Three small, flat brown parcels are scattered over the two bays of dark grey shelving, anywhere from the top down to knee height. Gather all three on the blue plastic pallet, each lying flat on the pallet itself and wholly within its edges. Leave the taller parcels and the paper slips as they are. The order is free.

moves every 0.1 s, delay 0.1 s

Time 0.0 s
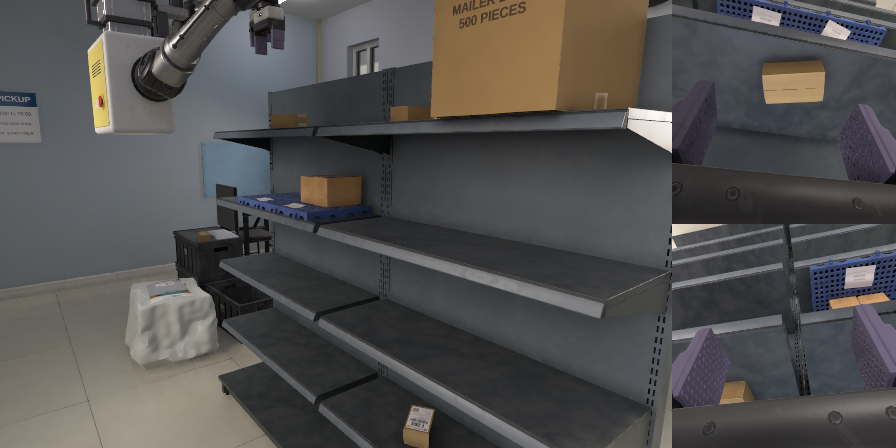C510 R452430595500600500441500580094e450407516 L435410667500600500440500580094e361380699

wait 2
R501500502500501501500
R502501506501503501500
R502501509501504502500e506502507
R503501513502506503500e509503510
R504502517502508504500e510503512
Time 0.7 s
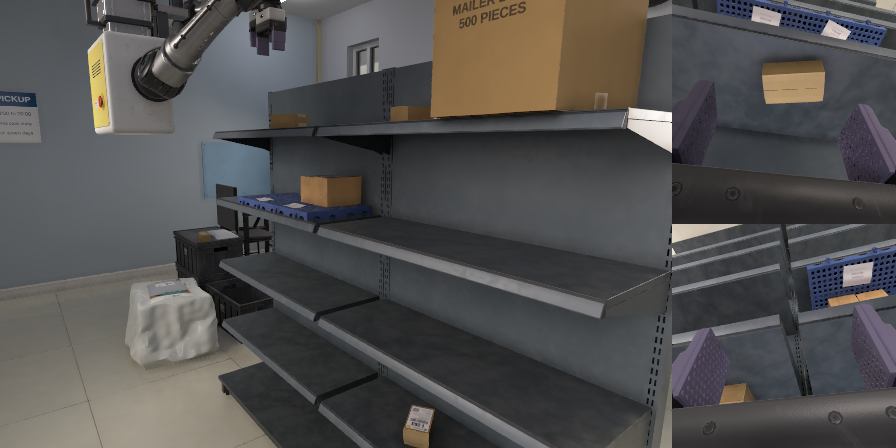C510 R452431598497600501445497583094e451407518 L435410667500600500440500580094e361380699

R504503520502509505500e512504515
R505505522503510506500e514506517
R505506525503511508500e515508518
R505507528503513509500e516511521
R506508530503514510500e517514522
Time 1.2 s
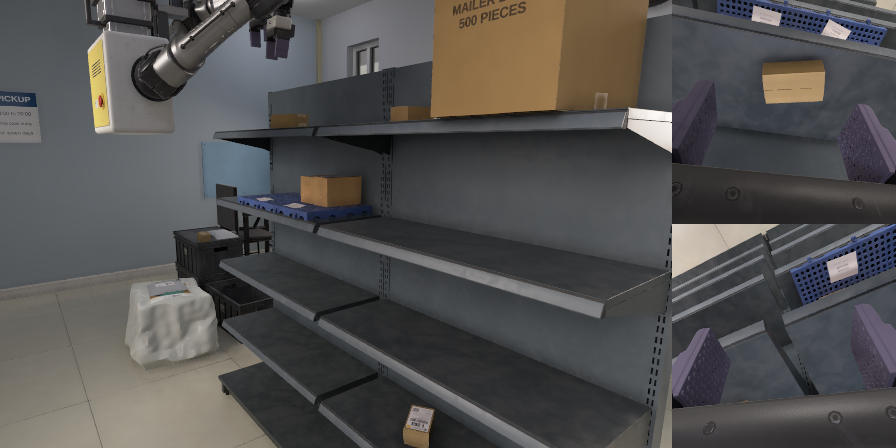C510 R455433610486599508463488592094e458410527 L435410667500600500440500580094e361380699

R506509532503515511500e518516523
R505511532503515513500e517519523
R505513532502516514500e517523523
R505514531501516515500e516525523
R505514531501516516500e515527523
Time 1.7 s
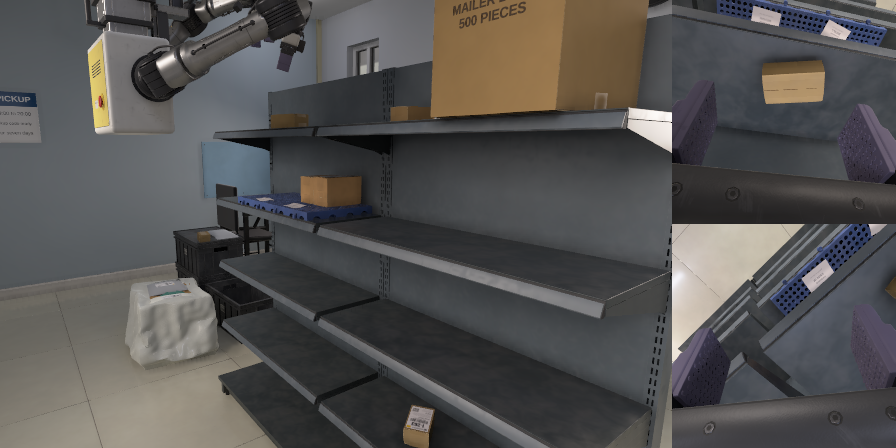C510 R458439628467593518495479598094e468419540 L435410667500600500440500580094e361380699

R505515529500516516500e513529520
R505515527500516516500e511529518
R506515525499515516500e509529516
R506515523499514516500e507528514
R505514520498513515500e506529514
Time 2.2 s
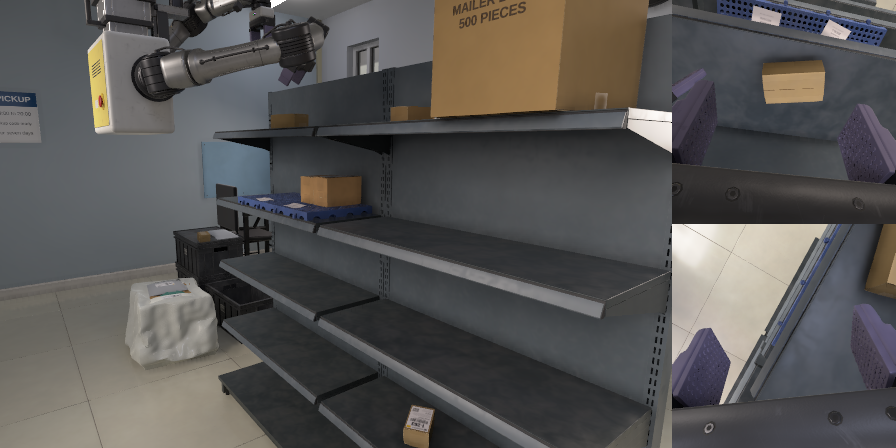C510 R461447643447579530530484594094e474435551 L435410667500600500440500580094e361380699

R504514516498511514500e504525510
R505513514498509513500e502521507
R505510511498508510500e502519507 Le500500500
R503507509499506508500e501515504
R502506506499504506500e501511503
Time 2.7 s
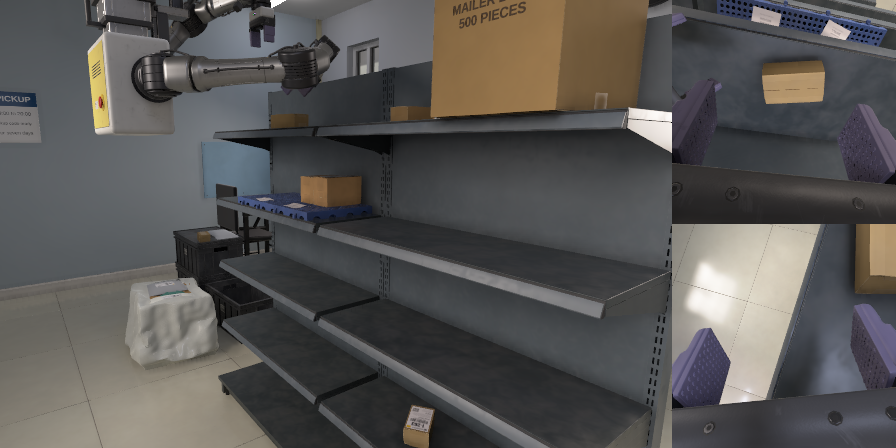C510 R464453651436567539550497587094e476448557 L435410667500600500440500580094e361381698

R502505502499503503500
R501501501
hold
hold
R499502506500501500500
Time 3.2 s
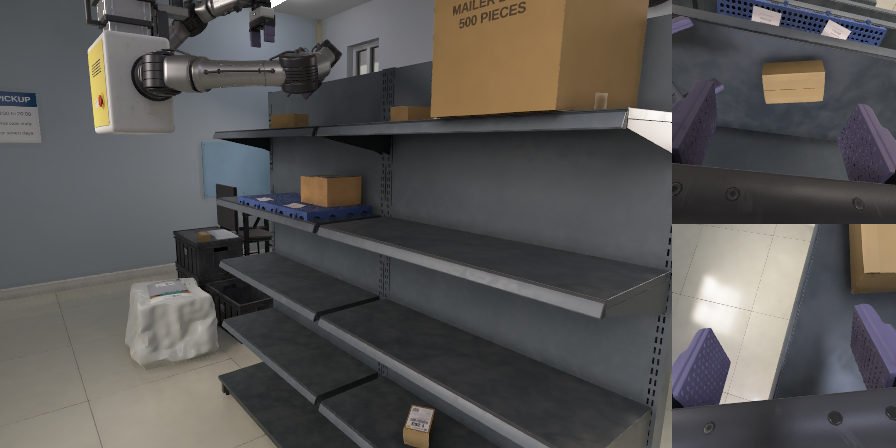C510 R464455652435564540553500585094e477451558 L435410667500600500440500580094e361380699

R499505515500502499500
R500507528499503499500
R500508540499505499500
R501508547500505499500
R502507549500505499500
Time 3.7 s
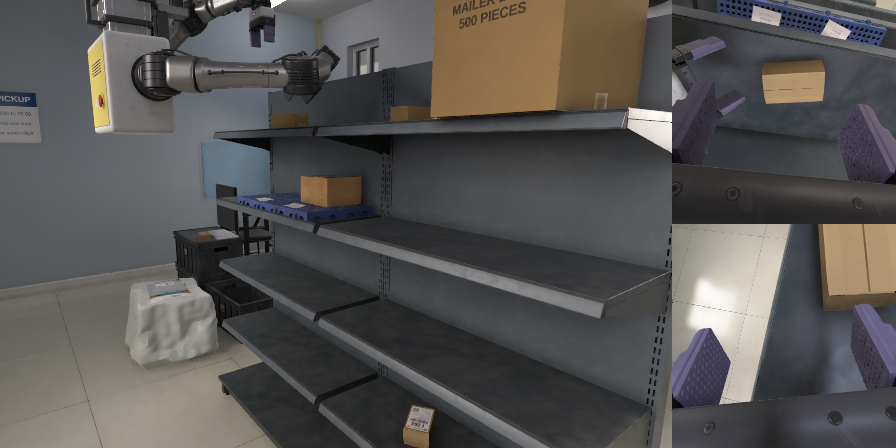C510 R464458666438566543558500582094e477451567 L435410667500600500440500580094e361380699

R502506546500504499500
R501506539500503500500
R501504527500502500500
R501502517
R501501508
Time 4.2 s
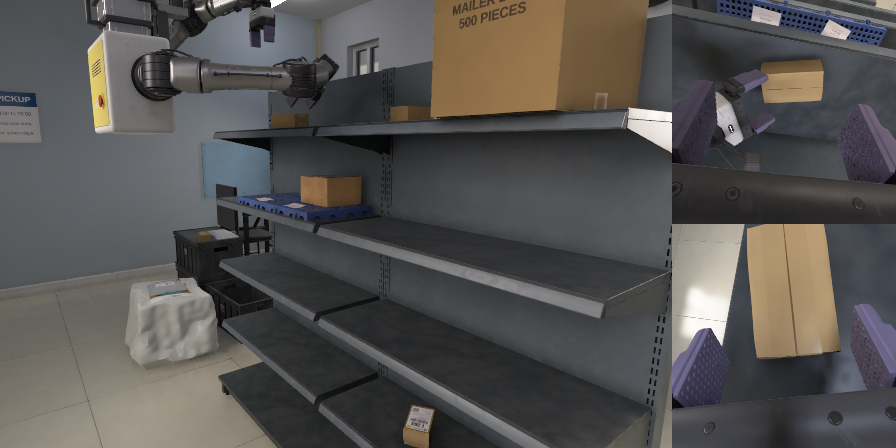C510 R465461686441566546562500579094e474451587 L435410667500600500440500580094e361380699

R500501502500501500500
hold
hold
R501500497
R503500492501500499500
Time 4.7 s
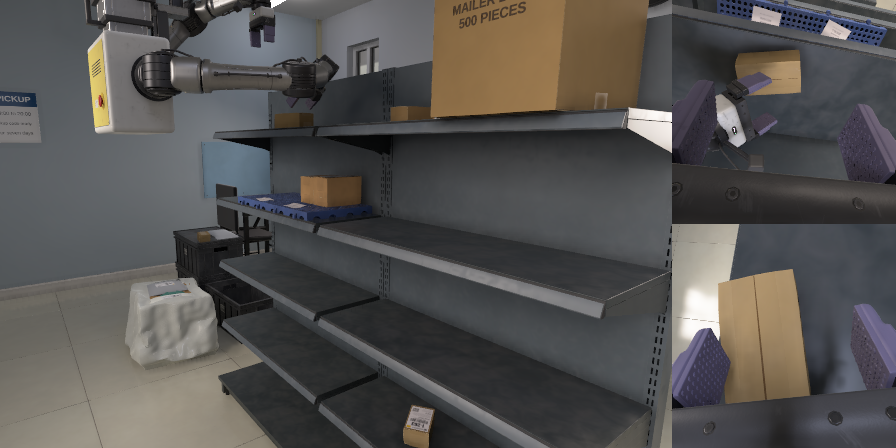C510 R465461687441566547562500578094e474451589 L435410667500600500440500580094e361380699

R507500484
R509500478500500500500
R510501477e504499478
R509501479
R506500484
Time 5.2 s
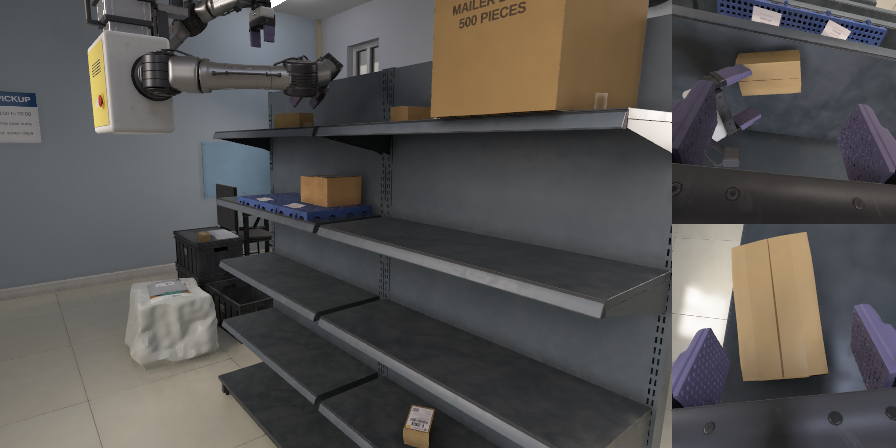C510 R469462678442566547563499578094e476451580 L435410667500600500440500580094e361380699

R503501490
R502501496
hold
hold
hold
R497506502
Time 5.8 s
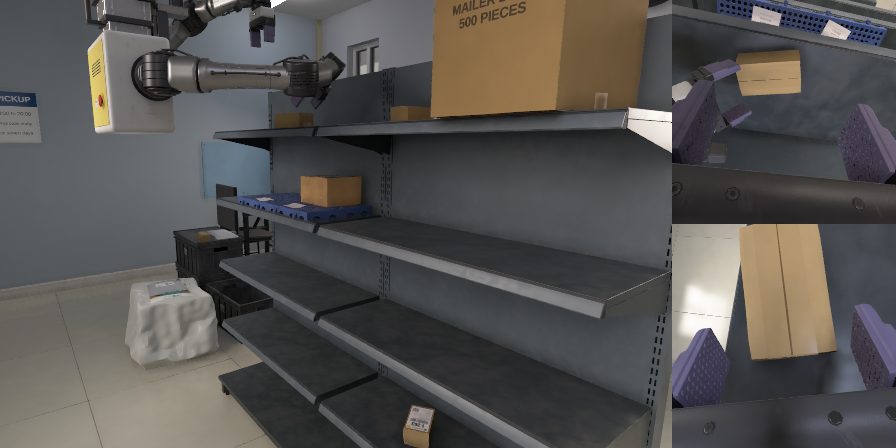C510 R471462674442566547562499578094e476451576 L435410667500600500440500580094e361380699

R495513504
R492521506
R491525508
R491524508
R492521507
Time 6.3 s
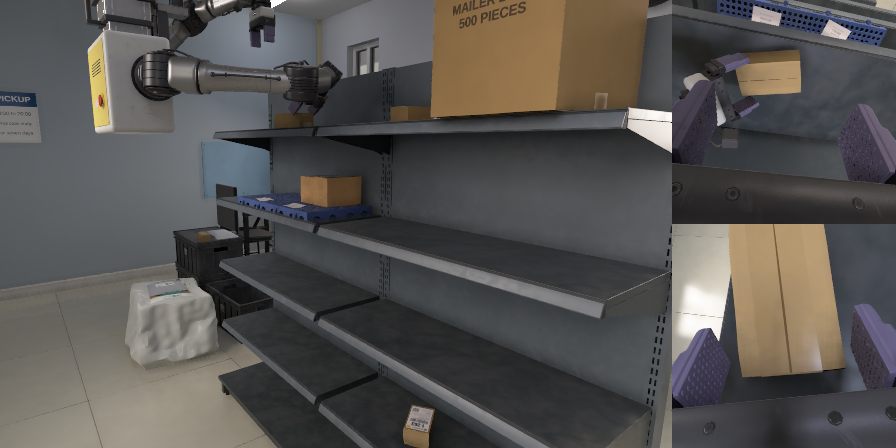C510 R468470676442566547562500578094e476456577 L435410667500600500440500580094e361380699

R494515504
R497508502
R500503501
R500501500
hold
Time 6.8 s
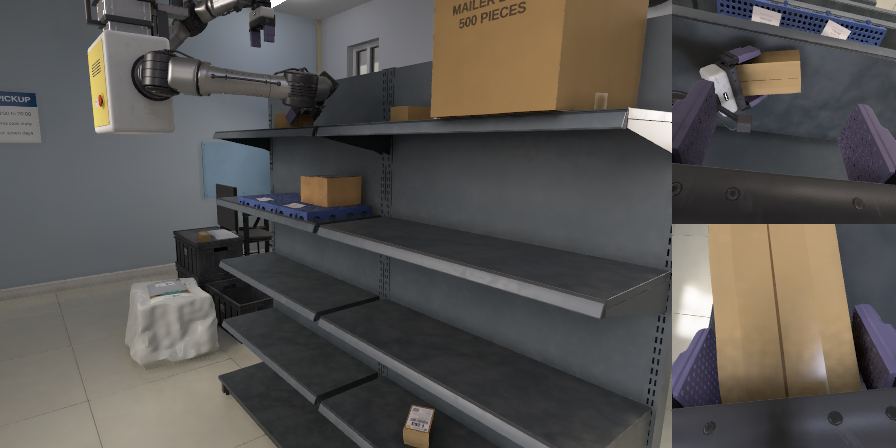C510 R465477679442566547562500578094e476459578 L435410667500600500440500580094e361380699

R500500500499500500495
hold
hold
R500500500500500500495
hold
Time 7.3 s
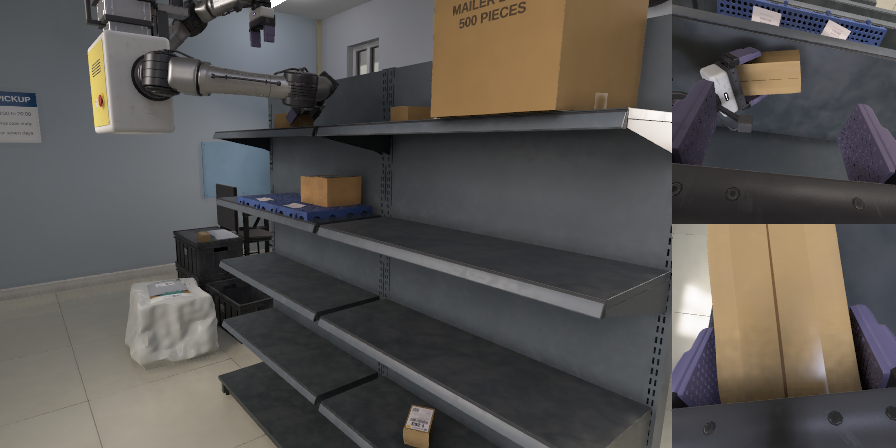C510 R465477679442566546562500578085e476459578 L435410667500600500440500580094e361380699

R500500500501500500495
hold
R500500499500500501495
hold
hold
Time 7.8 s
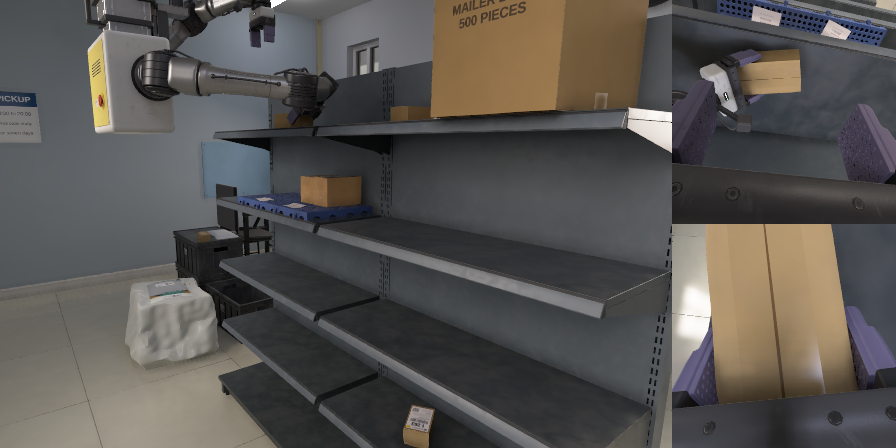C510 R465477679441566547562500578077e476459578 L435410667500600500440500580094e361380699

R500499500500500500495
R500495500
R500488500
R501479501
R501474500
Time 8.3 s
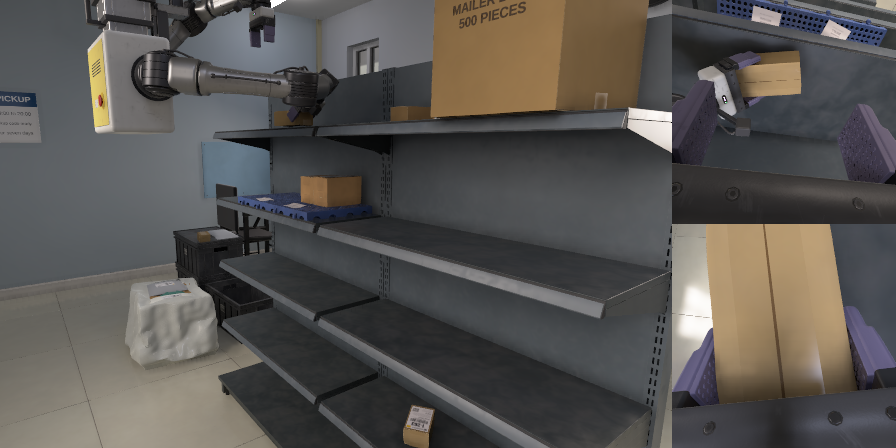C510 R465474679441566547562500578076e476458578 L435410667500600500440500580094e361380699

R500477500
R500485500
R500493500
R500497500
hold
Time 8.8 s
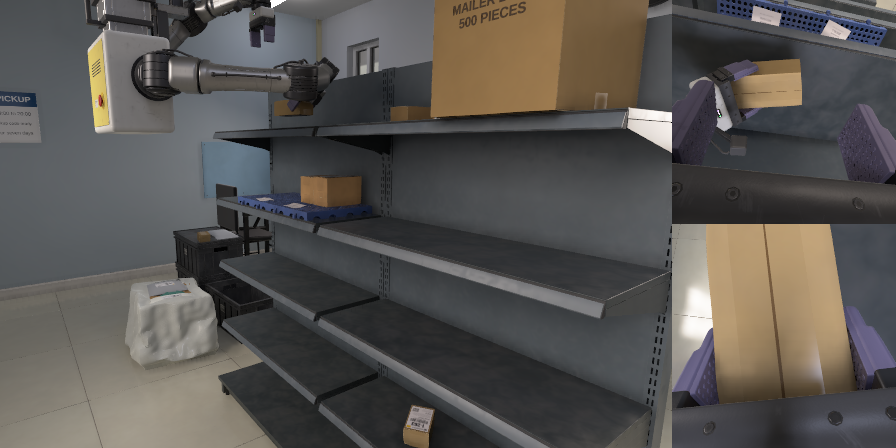C510 R465465679441566547562500578076e476454579 L435410667500600500440500580094e361380699

hold
R499500493
R498501484500500499500
R498501471500502499500e503499467
R496500460500503500500e502499454
R494499451500503501500e500499449
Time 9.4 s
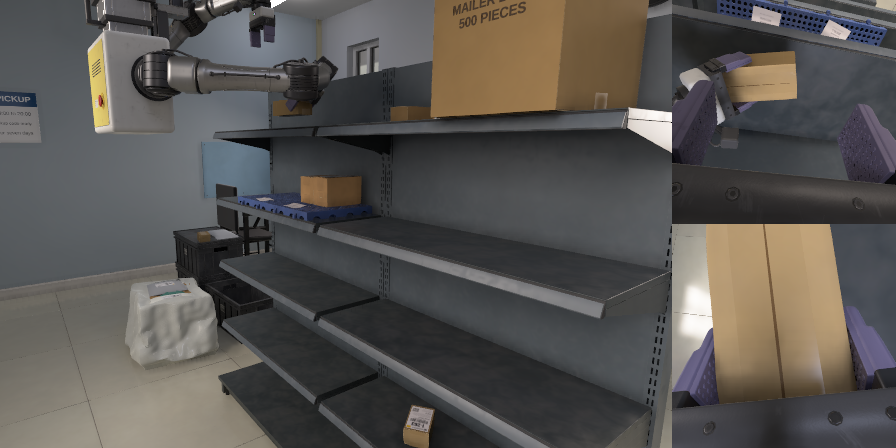C510 R464465672443566548563499577076e477454571 L435410667500600500440500580094e361380699

R492500449500504501500e496501445
R490501448500504500500
R489500449500504500500
R487500450499504501500
R485500450499504501500
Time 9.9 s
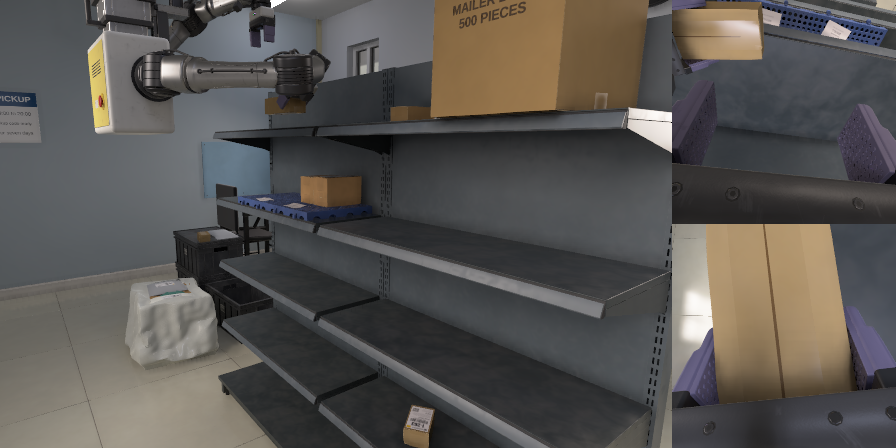C510 R460465644447566552569499572076e474454541 L435410667500600500440500580094e361380699

R482500451500504500500
R481500453500505500500
R481501458500504501500
R482500464500503501500
R486500475500503501500
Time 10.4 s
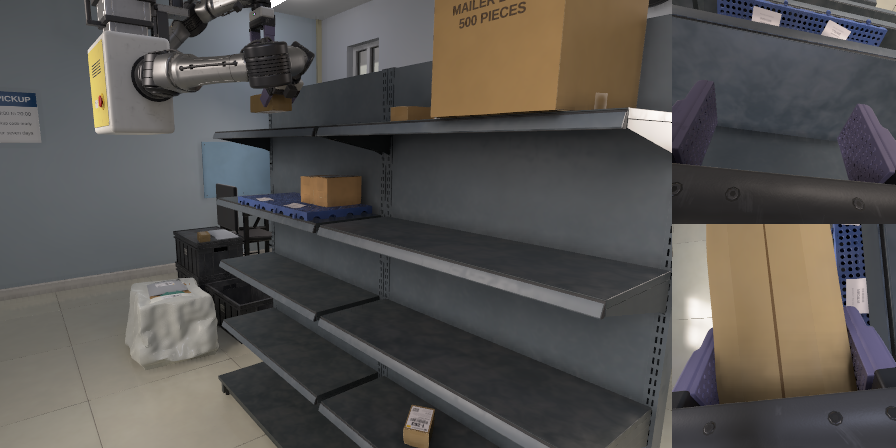C510 R450466619451566556575499566076e461453514 L435410667500600500440500580094e361380699

R492500486
R497499494
R499499498500500500500
hold
hold
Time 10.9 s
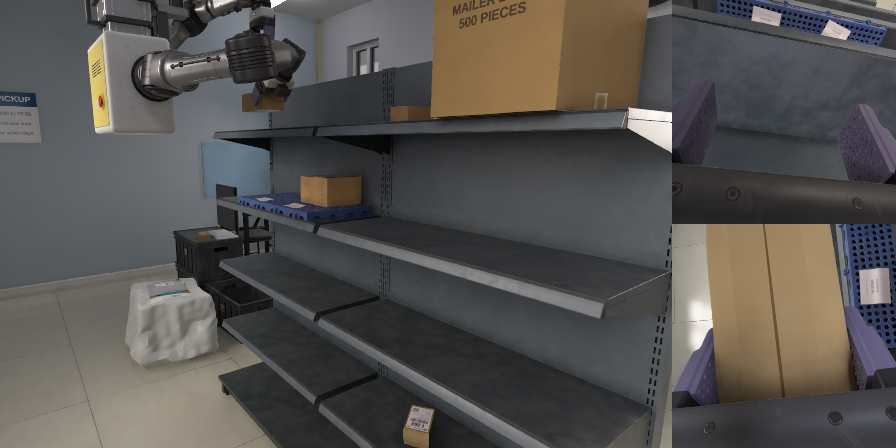C510 R446466611452566558577500564076e455452505 L435410667500600500440500580094e361380699

hold
B500505499
B500513497
B500522495
B500530493
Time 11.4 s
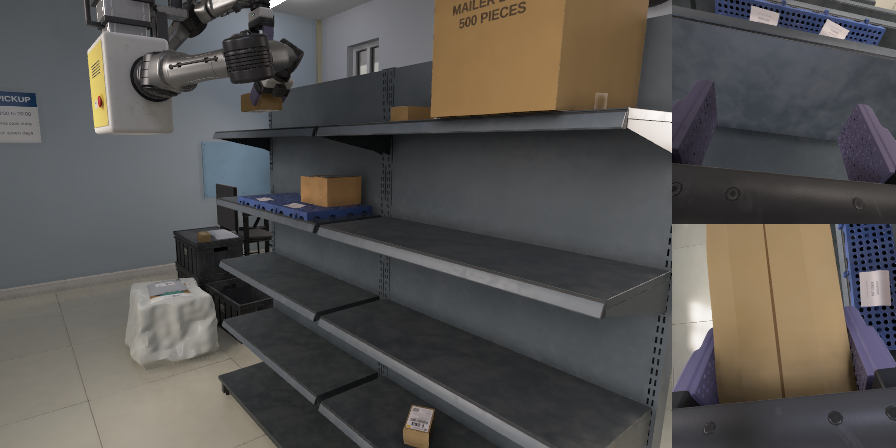C510 R444465613453566558577500563076e453452507 L433410669500600500441500581094e360380700

B500539491
B500546489
B499553488
B498558486
B498562485
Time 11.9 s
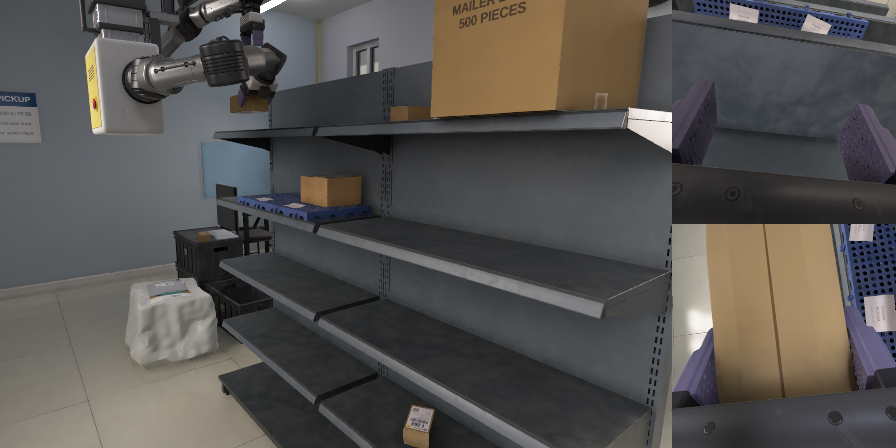C510 R429465629455566560580500560076e436452521 L421410685500600500444500583094e350380718

B497565485
B496568484
B495568484
B494567484
B494566484
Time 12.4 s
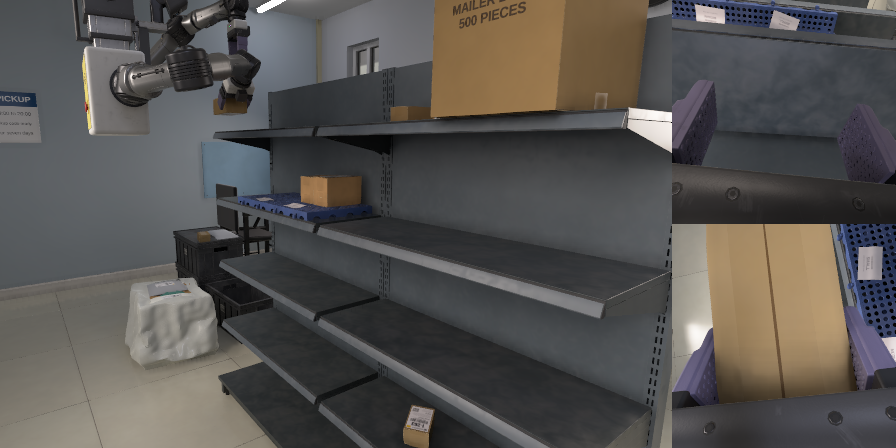C510 R407466652459566562583500555076e408452543 L402410709500600500449500586094e334380745

B494564485
B493560486
B492554487
B493547489
B494541490
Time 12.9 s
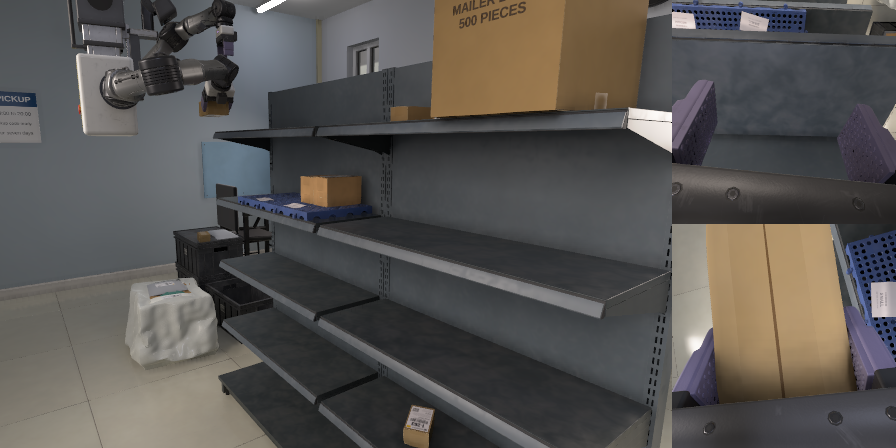C510 R387466673462566565586500551076e381452565 L385410730500600500454500589094e319380771

B495533492
B496525494
B497516496
B498508498
hold
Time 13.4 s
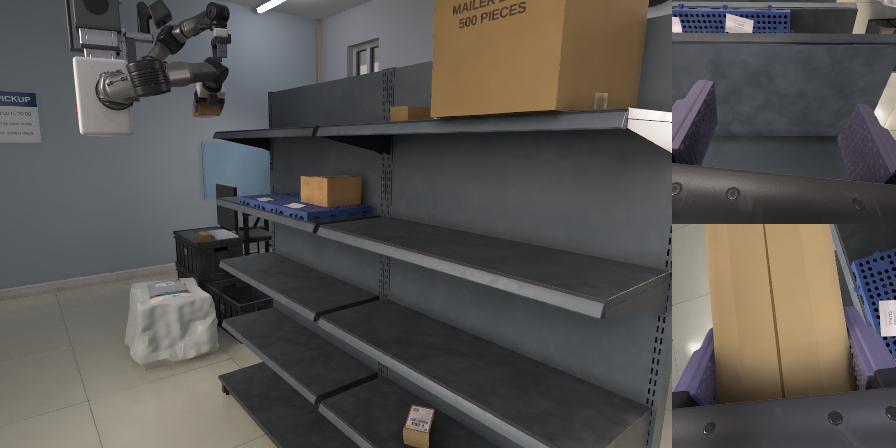C510 R378466682464566566588500548076e368452576 L378410739500600500456500590094e311380784

hold
hold
hold
hold
R500502500 L500503500
R500509500e500509500 L500509500e500509500
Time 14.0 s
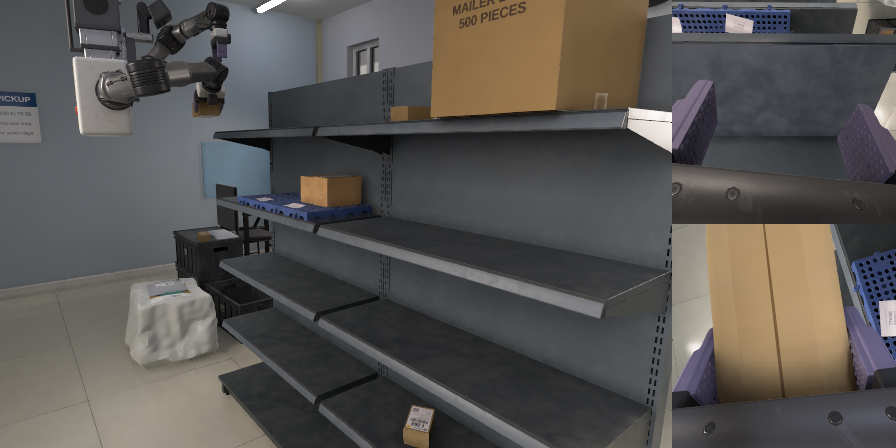C510 R378466682464566566587500548076e368452577 L378410739500600500456500590094e311380784

R500517500e500518500 L500517500e500518500
R500523500e500522500 L500523500e500522501
R500524500e499521499 L500525500e500521502
R500522500e499520500 L500523500e500521501
R500520500e500520500 L500520500e500521500
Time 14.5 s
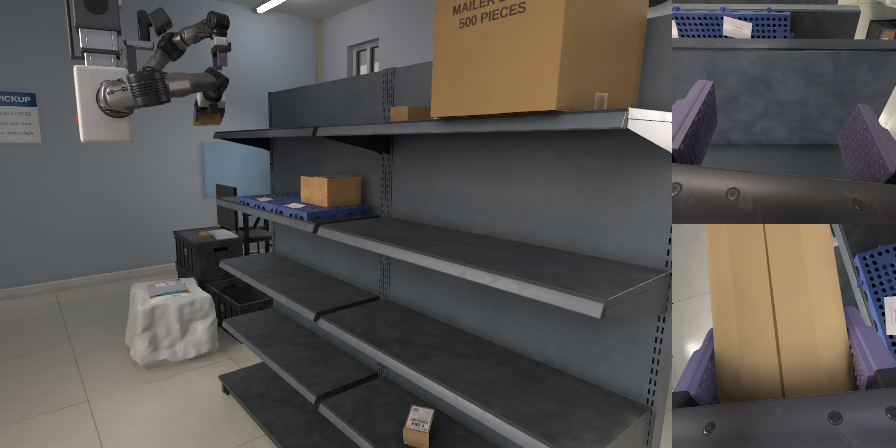C510 R378475682464566566587500548076e367460576 L378420739500600500456500590094e311389785

R500519500e500520500 L500519500e500520500
R500519500e500520500 L500520500e500520500
R500519500e500520500 L500520500e500520500
R500516500e500520500 L500516500e500519498
R500509500e501515501 L500509500e499515497
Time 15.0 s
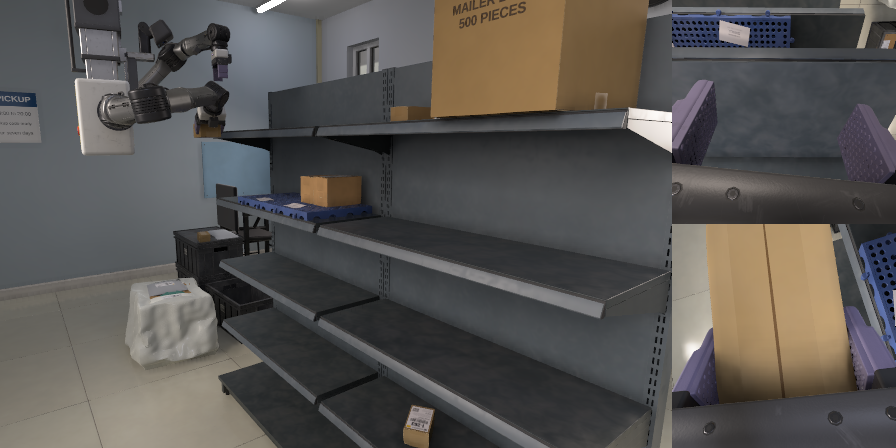C510 R378487682464566566588500548076e367471576 L378431739500600500456500590094e311400785

hold
R501500500
hold
hold
hold
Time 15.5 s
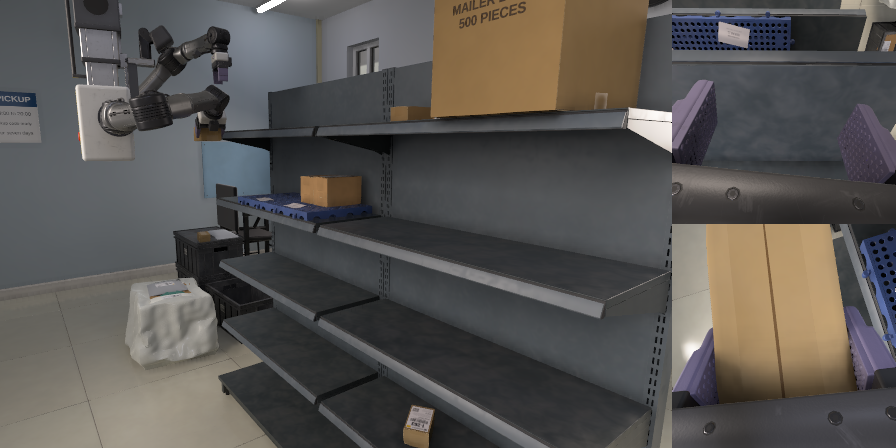C510 R378489682464566566587500548076e368475577 L378433739500600500456500590094e311404784

R502507501500502500500
R504515502500504500500
R509528505500508500500
R514539508500512500500
R518544510501515500500
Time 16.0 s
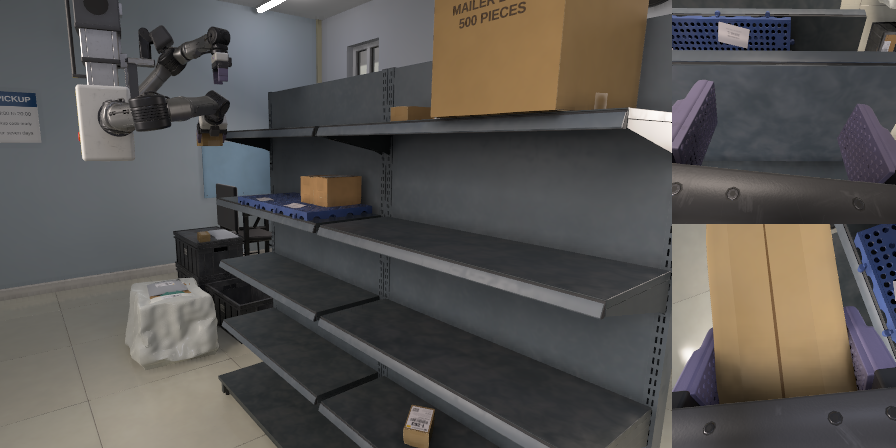C510 R380496683468566568591500542076e367476576 L378434739500600500456500590094e311404784

R522545511500517500500
R526544512500519500500
R528541514500519500500
R529537515500519500500
R531532515500519499500
